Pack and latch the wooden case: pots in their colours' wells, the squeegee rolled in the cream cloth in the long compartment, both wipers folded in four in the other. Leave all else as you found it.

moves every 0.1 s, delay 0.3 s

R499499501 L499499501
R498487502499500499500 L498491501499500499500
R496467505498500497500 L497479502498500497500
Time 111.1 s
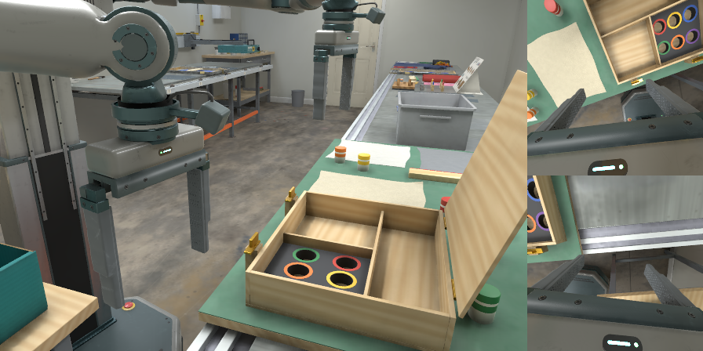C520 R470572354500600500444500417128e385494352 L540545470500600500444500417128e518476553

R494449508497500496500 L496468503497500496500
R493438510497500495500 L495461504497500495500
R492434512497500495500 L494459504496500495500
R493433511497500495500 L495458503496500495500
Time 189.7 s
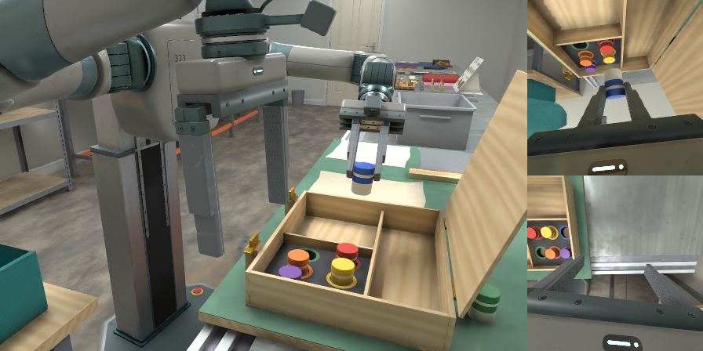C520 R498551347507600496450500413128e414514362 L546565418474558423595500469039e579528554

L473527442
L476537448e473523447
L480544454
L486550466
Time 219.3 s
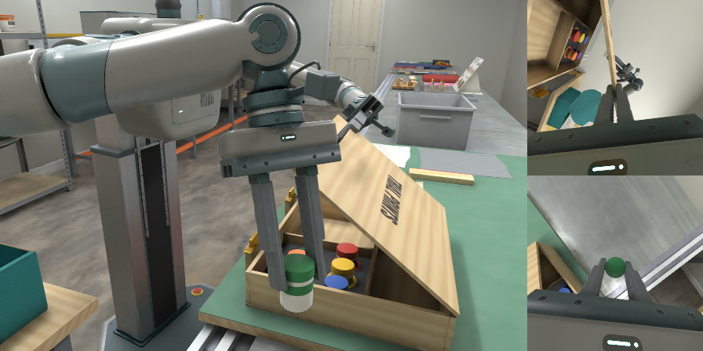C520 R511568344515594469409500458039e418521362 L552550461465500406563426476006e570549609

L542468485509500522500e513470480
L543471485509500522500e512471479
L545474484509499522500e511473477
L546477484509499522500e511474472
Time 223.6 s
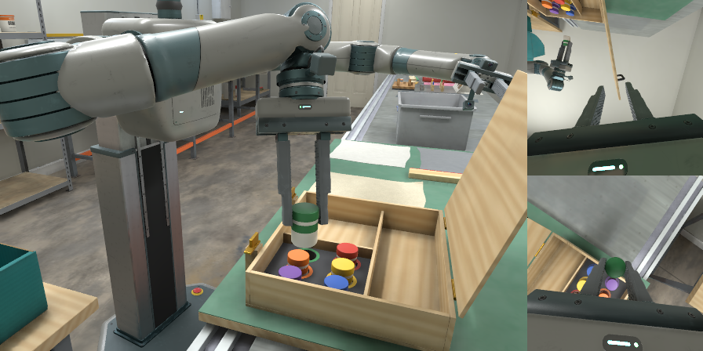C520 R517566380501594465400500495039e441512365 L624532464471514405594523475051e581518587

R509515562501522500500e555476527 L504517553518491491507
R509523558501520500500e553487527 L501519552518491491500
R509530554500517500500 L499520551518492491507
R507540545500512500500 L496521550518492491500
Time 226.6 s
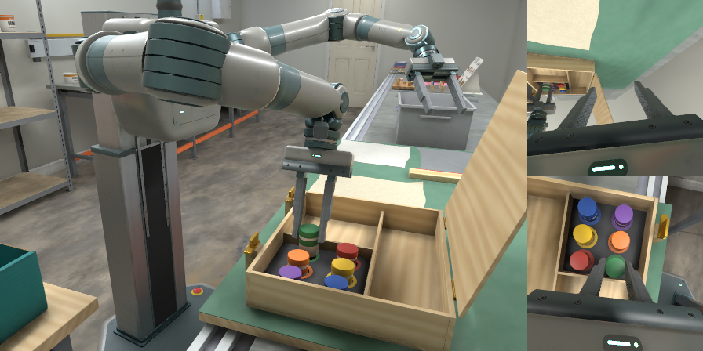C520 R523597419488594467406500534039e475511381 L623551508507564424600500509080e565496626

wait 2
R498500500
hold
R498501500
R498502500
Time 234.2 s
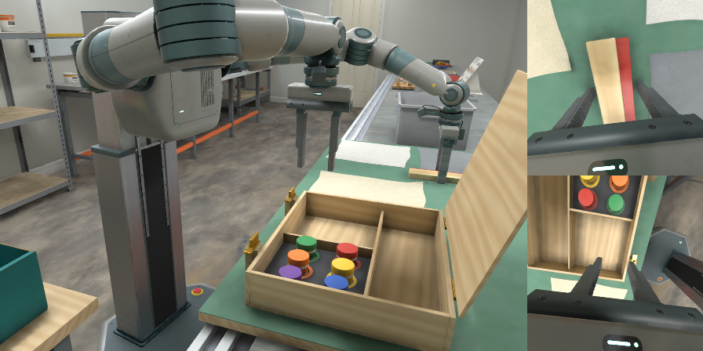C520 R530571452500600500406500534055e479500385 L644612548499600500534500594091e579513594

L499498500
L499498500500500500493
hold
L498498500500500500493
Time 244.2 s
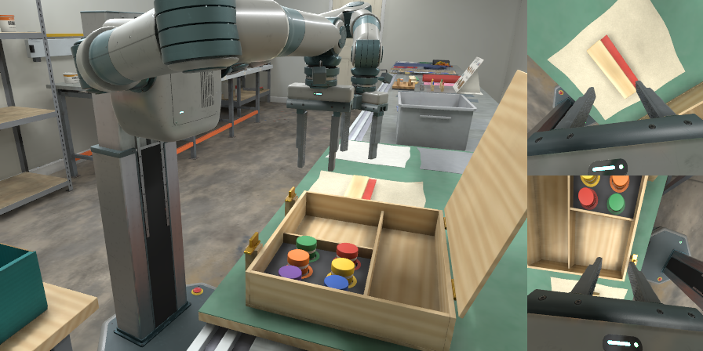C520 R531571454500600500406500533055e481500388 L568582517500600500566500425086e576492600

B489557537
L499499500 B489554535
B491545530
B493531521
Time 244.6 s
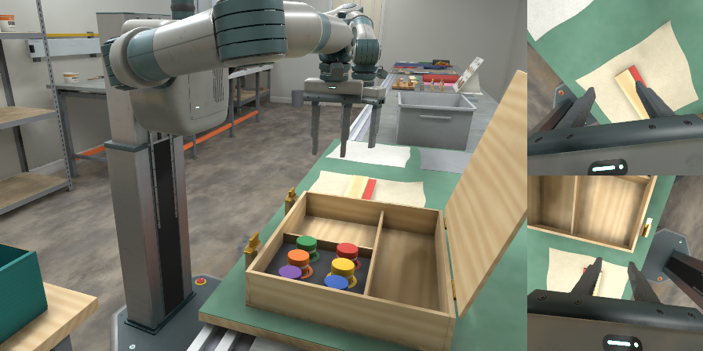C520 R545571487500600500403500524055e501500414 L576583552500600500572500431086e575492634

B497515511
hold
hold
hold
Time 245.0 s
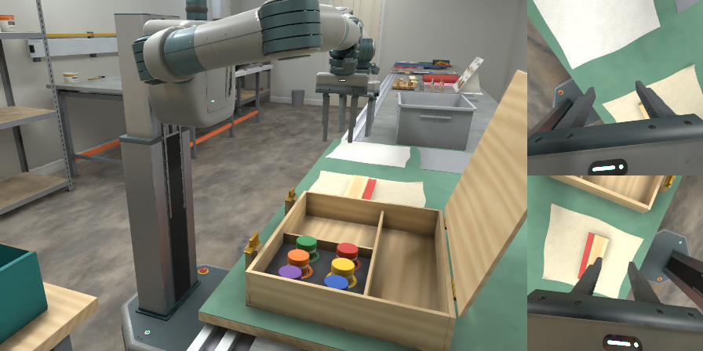C520 R552571508500600499402500517055e512500432 L578583576500600499577499436086e572492656

hold
hold
hold
hold
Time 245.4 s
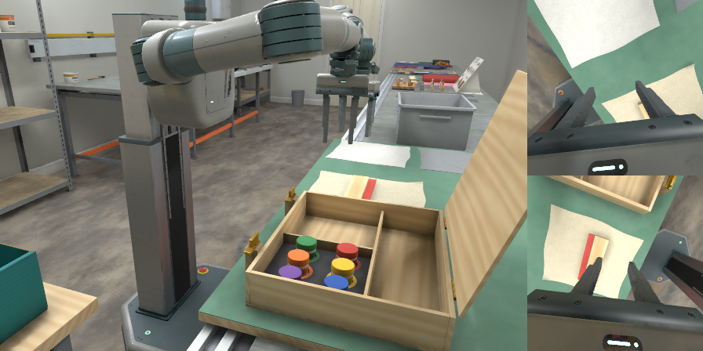C520 R552571506500600500402500517055e512500432 L578582574500600500577500436086e572492656

hold
hold
hold
hold
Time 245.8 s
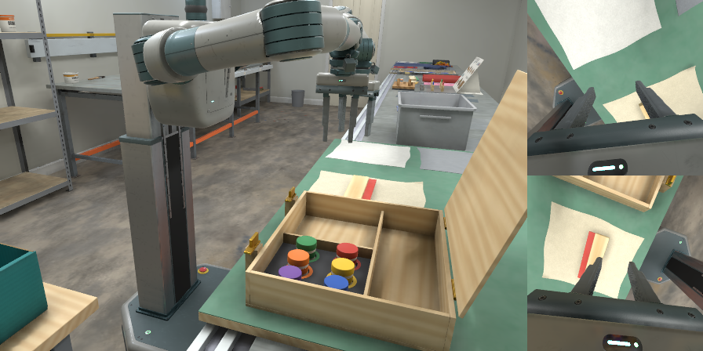C520 R552571507500600500402500517055e513500432 L578582574500600500577500436086e572492656

R496500500500497500500 L496499498500503500500
R492502499500493500500 L493500496500506500495
R488505498500488500500 L488501493500510500500
R484507497500484500500 L485502490500513500496
R481509497500481500500 L482502488500516500500
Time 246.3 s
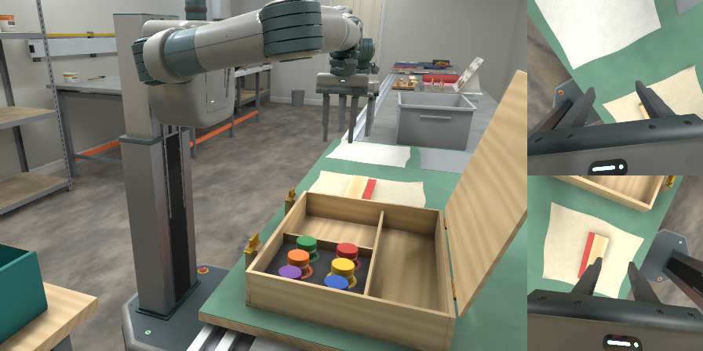C520 R551571507500600500401500516055e512500432 L578582574500600500576500435082e572492656

R480511497500479500497 L480503487500518500495
R479513497500478500500 L479504487500520500500
R480514498500477500500 L479505486500521500496
R480516498500477500500 L478506486500521500500e506500481
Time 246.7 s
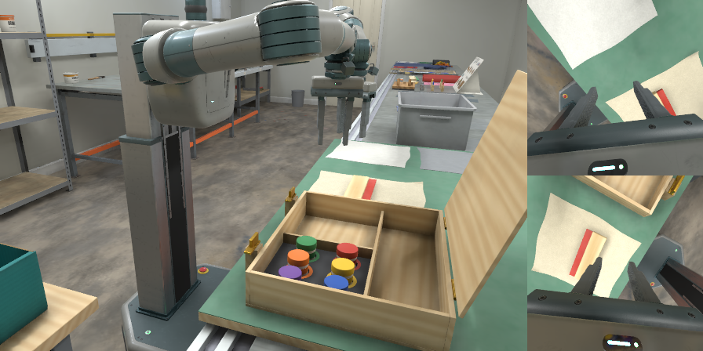C520 R546574506500600499400500497054e511503430 L573583571500600500564500423072e574493653

R482516498500477500500 L479506486500520500496
R483518498500477500500 L479507487500520500500
R484519498500477500500e496512495 L479508487500520500496
R486520499500476500497 L479510488500521500500
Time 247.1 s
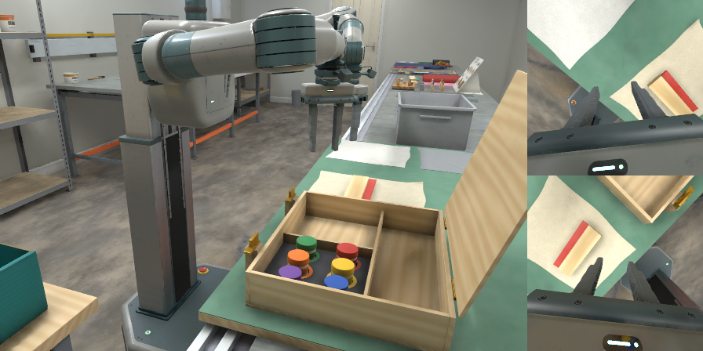C520 R541578505500600499403500475052e509507427 L568585567500600500548500412064e576493647

R487520499500476500500 L480511488500521500495
R488521499500477500500 L480513489500521500500
R489522500501477500500 L481514489500520500496
R491523500500477500500 L483515489500520500500
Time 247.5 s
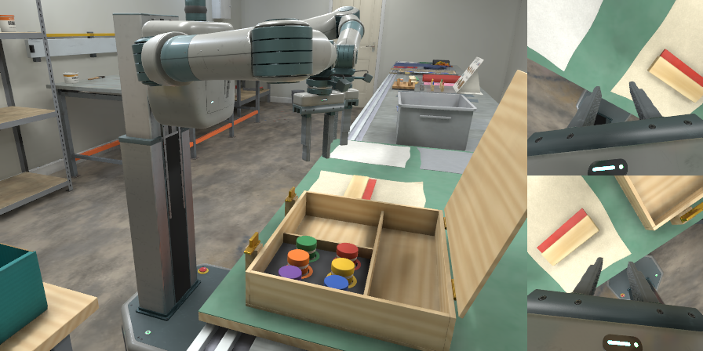C520 R537584505500600499412500452049e508510426 L562588563500600500528500404055e578494641

R492523500500477500500 L484517490500520500496
R493523500500477500497 L485519492500521500500e506512483
R494523500500477500500 L487520493499521500500e505512485
R494523500500477500500 L489521495499521500500
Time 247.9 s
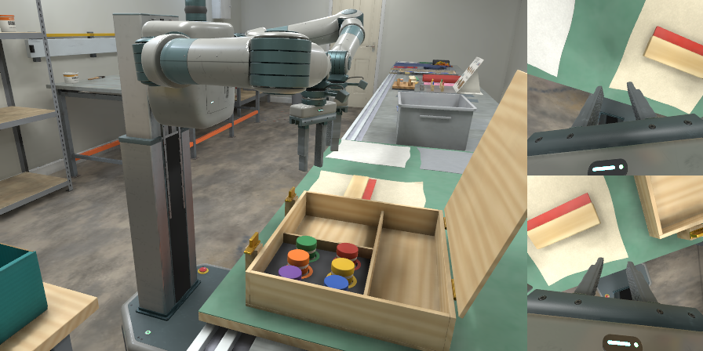C520 R534591505500600500427500432049e507516425 L556592559500600500507500400047e580497635

R495523500500477500500 L491522495500520500500
R496523501500477500500 L493523496500519500500
R497524500500479500500 L494523497500517500497
R498522500500485500500 L496522499500512500500
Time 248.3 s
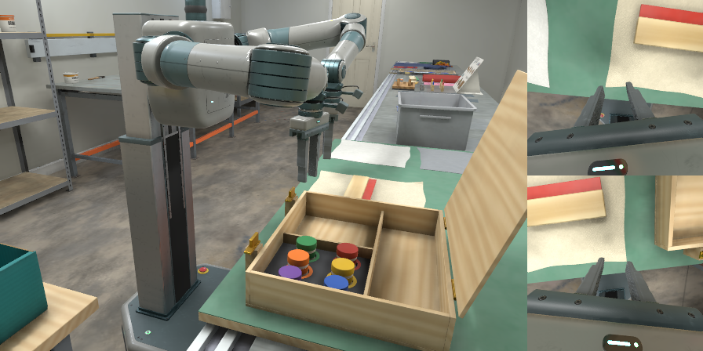C520 R532599504500600500446500416046e507520424 L553599557500600500484500401047e581501630

R498520500 L497519500
R499516501 L498516500500503500500
R499512501 L498512500
hold
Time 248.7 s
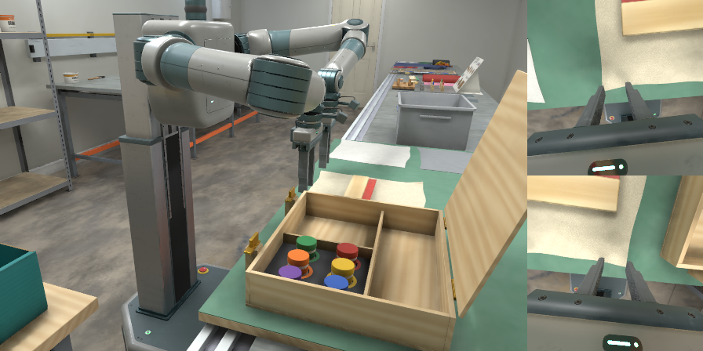C520 R531606504500600500465500407046e507525425 L551606556500600500467500405044e582506628

hold
hold
hold
hold
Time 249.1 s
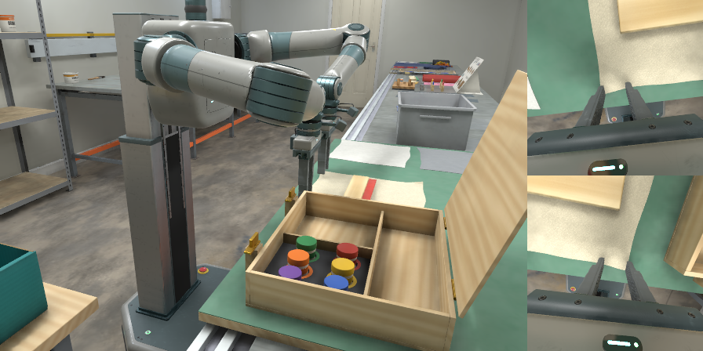C520 R531610504500600500466500406046e507527425 L551610556500600500466500406044e583509627

hold
hold
R499499501 L500500501
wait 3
R500502500 L499502500
R501505500 L499505500
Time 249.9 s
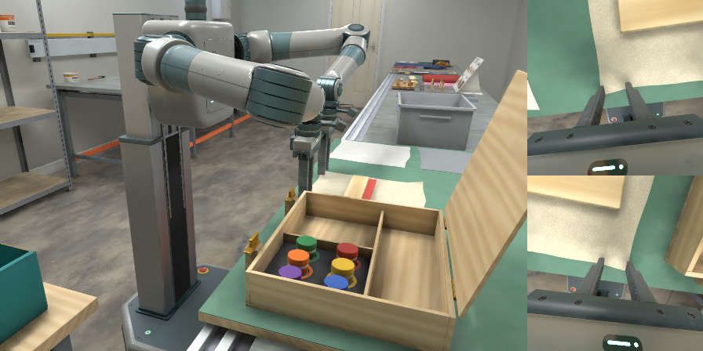C520 R531610505500600500466500406046e507527425 L551610556500600500466500406044e583509627

R501506500 L500506500
R500505500 L500505500
R500504500 L500503500
R499503500e501499501 L499502500
hold
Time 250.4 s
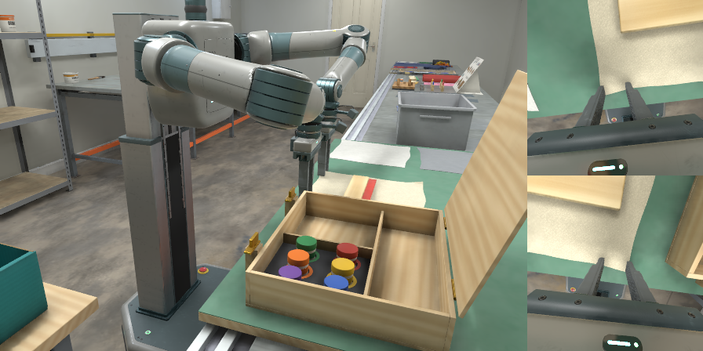C520 R532611505500600500466500406046e507528425 L551612556500600500466500406044e583510627

R499501500500500500497
hold
hold
hold
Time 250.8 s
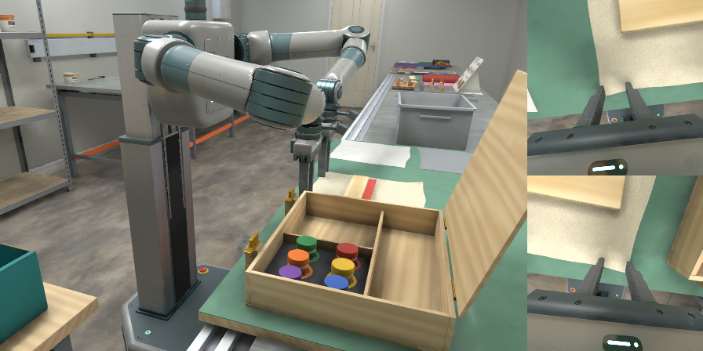C520 R532612505500600500466500406046e507528425 L551612556500600500466500406044e583510627

hold
R500501501500500500492 L499502499500500500492
R500501502 L498502498
R501501504500500500496 L498502498500500500495
R501501504500500500492 L498502497500500500492
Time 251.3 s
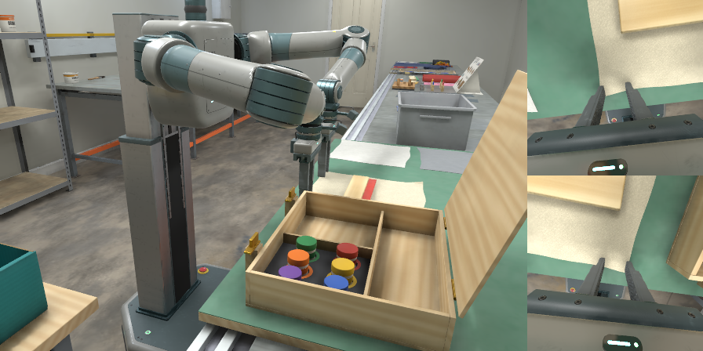C520 R532612505500600500466500406036e507528425 L551612556500600500466500406036e583510627

R501501504500500500493 L498502497500500500494
R501501504500500500492 L498502497500500500492
R501501504 L498502497
R501501504500500500495 L498502497500500500493
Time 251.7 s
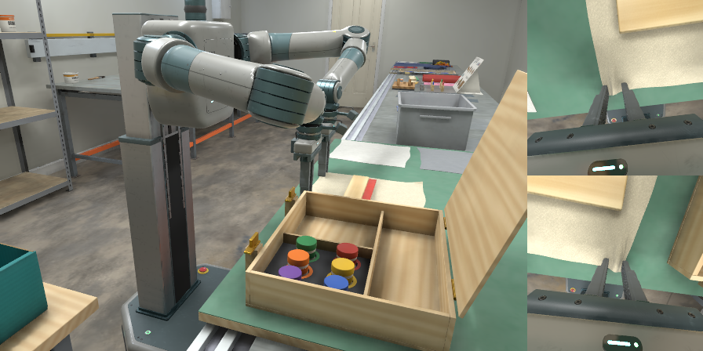C520 R532612505500600500466500406025e508528426 L551612555500600500466500406026e583511626

R501501505 L497502496
R501501505500500499495 L497502496500500500496e501500495
R501501505 L497502496e501500495
R501501505501500500496 L498502496500500500496e501499495
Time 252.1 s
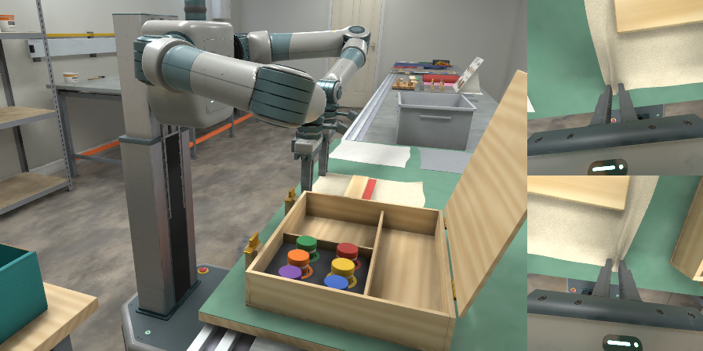C520 R532612506500600500466500406015e509528427 L551612554500600500466500406013e583511625

R501501505501500500500 L497502495
R501501505501500500497 L497502495
hold
R500501503500500500497 L498502497499500501497
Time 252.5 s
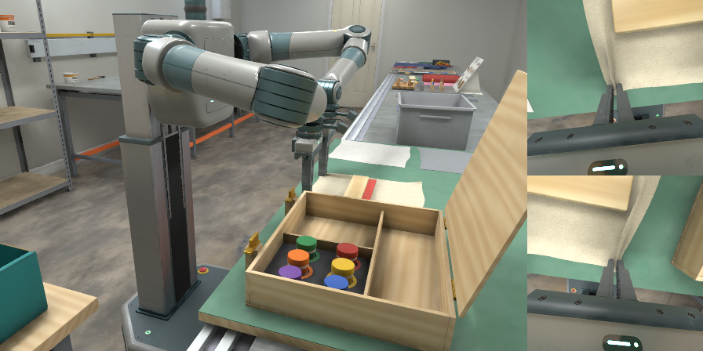C520 R533612507500600500466500406007e510528428 L550612554500600501466501406007e583510623

L498502498
hold
hold
hold
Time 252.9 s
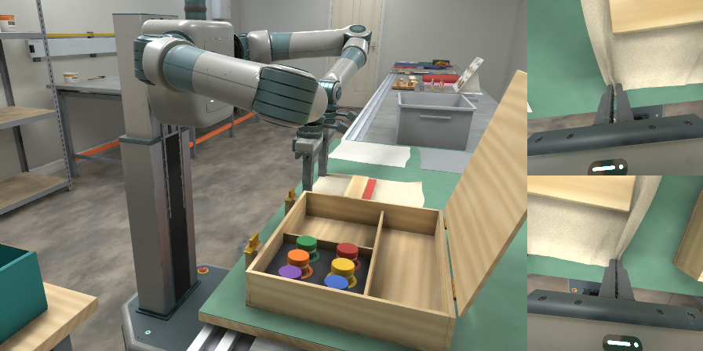C520 R533612508500600500466500406002e511528428 L550612553500600501466501406007e583510622

R499497502501500501500 L499497499500500501500
R500492502502500502500 L499492500500500502500
R501487501502500504500 L501488500501500504500
R502484499502500504500 L502484500501500505500
R503483499502500505500 L503483499502500506500
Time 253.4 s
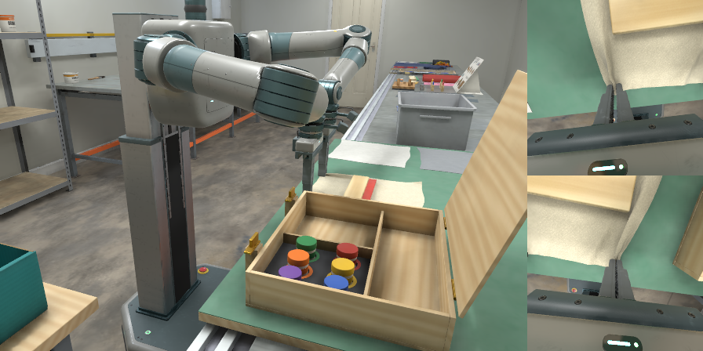C520 R533612508499600500466500406002e511528428 L550612553499600501466500406007e583510623

R505482498502500506500 L505482498502500506500
R508482497502500507500 L508482497502500506500
R511481495503500507500 L511481496502500507500
R514481495503500507500 L513481495503500507500
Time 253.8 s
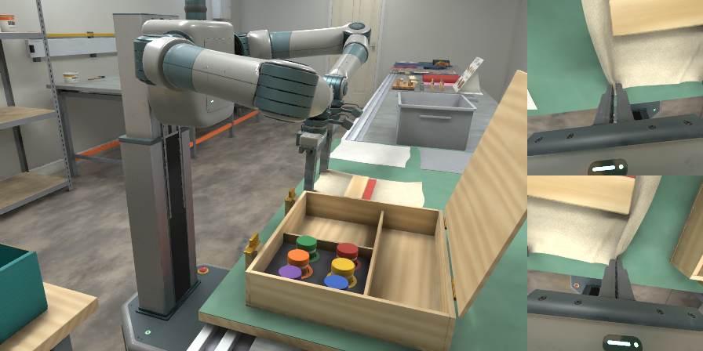C520 R534607508494600502466500406002e510525428 L551607552493600502466500406007e583507624

R517481494503500507500 L516481494503500508500
R520482492503500508500 L520482492503500508500
R523483491503500508500 L523483491503500508500
R527484490503500508500 L526485490503500508500e500499489
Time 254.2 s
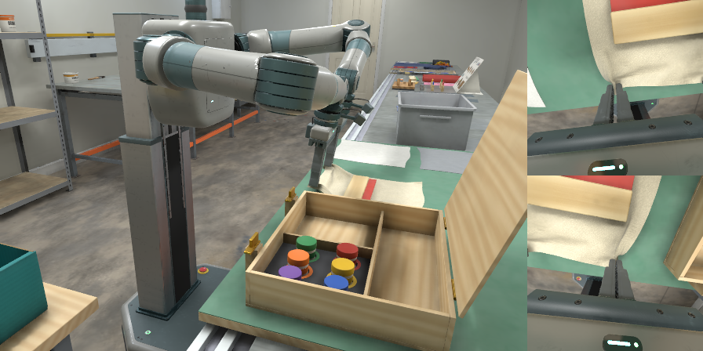C520 R538601506486599505466500406002e510522428 L555601551486599505466500406007e582505625

R527487490503500508500 L526487490503500508500
R521491492502500506500 L520490492502500506500
R512494496
hold
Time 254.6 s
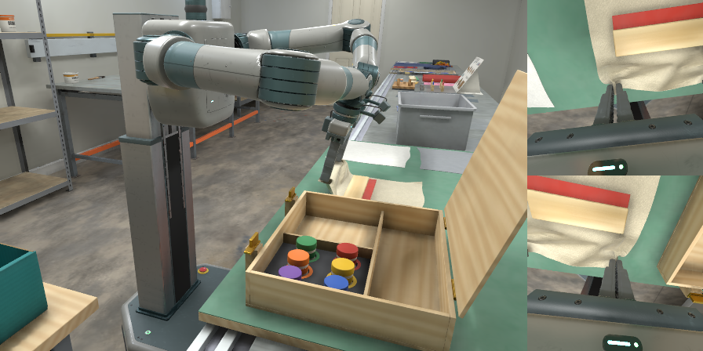C520 R547596503476597509466500406002e512521429 L564596548476597509466500406007e582504623

R500498500
hold
hold
hold
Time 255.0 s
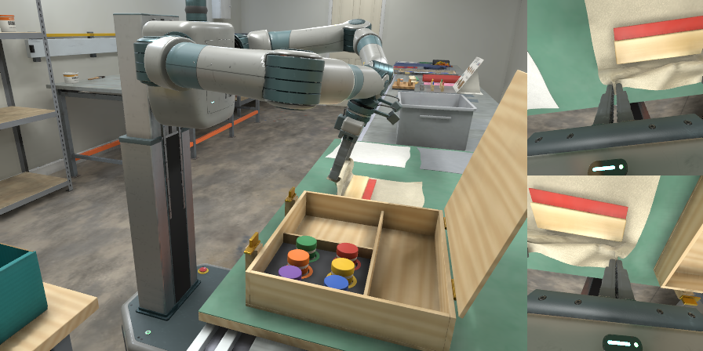C520 R550595502474596510466500406002e513521431 L566595547474596509466500406007e582504622

hold
R499500500
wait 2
R503499499501500502500 L503499499501500502500
R507499497502500504500e505500505 L507499498502500504500
R511499496503500507500 L511499496503500507500
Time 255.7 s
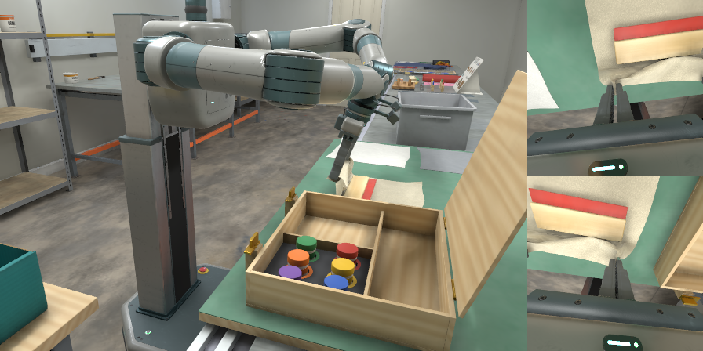C520 R550595502474596509466500406002e513521431 L566595547474596509466500406007e582504622

R514499495503500509500 L514499495503500509500
R516499494504500510500 L516499494504500511500
R518500493504500511500 L518500494504500512500
R519501493505500512500 L519502493505500513500e501517471
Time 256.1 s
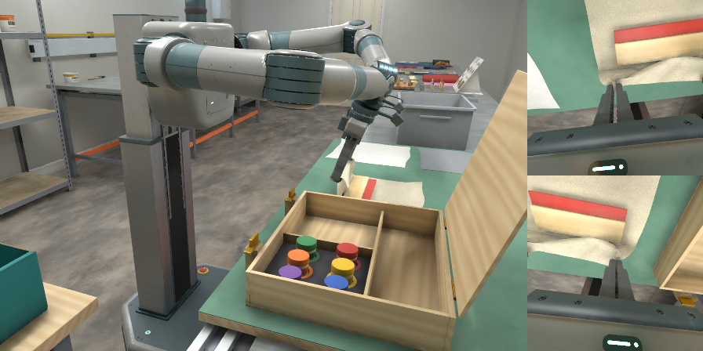C520 R552595501470595511466500406002e515521433 L569595546470595511466500406007e583507619

R520503492505500513500 L519503493505500513500
R519505493505500514500 L519505492505500513500
R518507493505500514500 L518507493505500513500
R517508494504500513500 L516508494505500513500
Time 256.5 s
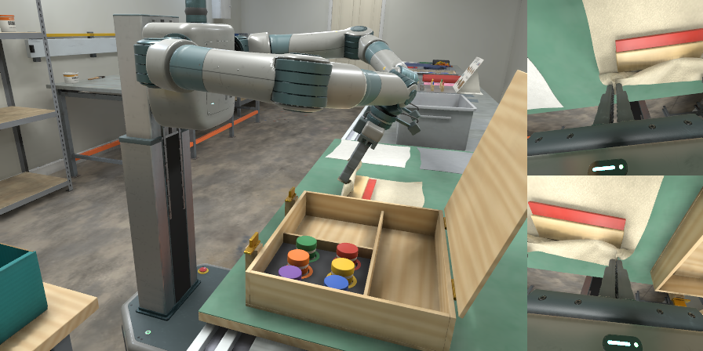C520 R559596499456588516466501406002e520524438 L575596544456588516466500406007e583512612

R515509494504500512500 L514509495505500512500
R513509495504499510500 L512509495504500511500
R511509496503499509500e518513536 L510509496504500509500
R508509497503500508500e518510535 L508509497503500508500
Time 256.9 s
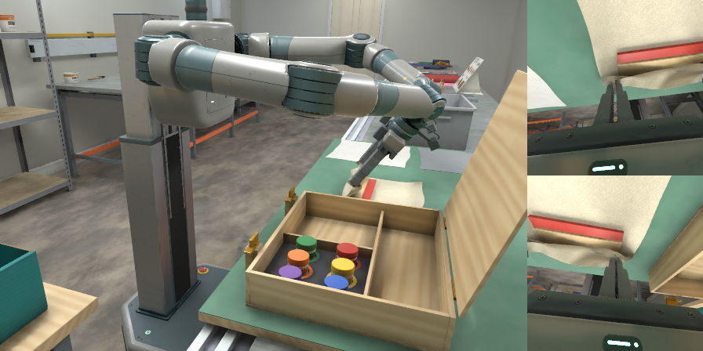C520 R565598497444580521465500406002e526529448 L581598542443580520466500406007e583520602

R507508497502500506500e516508532 L506508497503500506500
R505507498502500505500e513508529 L504508498502500505500
R503506499 L503506499
R501503499501500502500 L501504500501501502500
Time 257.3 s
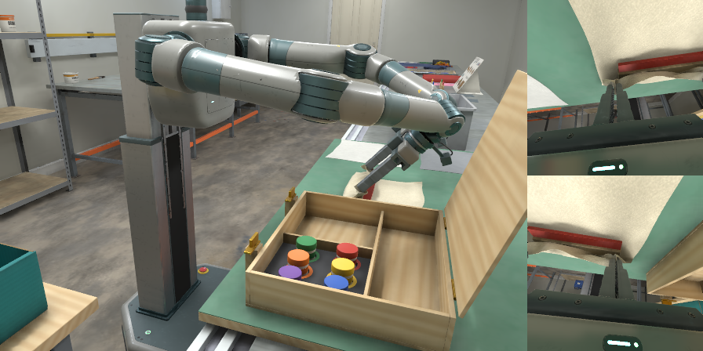C520 R568601495437574523466500406002e530532457 L584601540436574522466500406007e581526592

R499502500500500501500
R499500500
hold
hold
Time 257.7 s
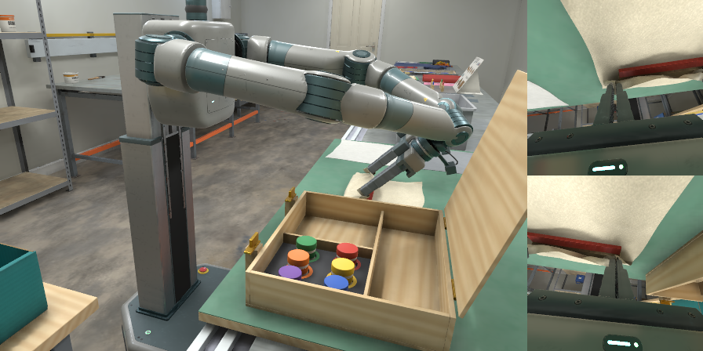C520 R569603495434571524466500406002e532534461 L585603540434571524466500406007e579530588

hold
hold
hold
hold
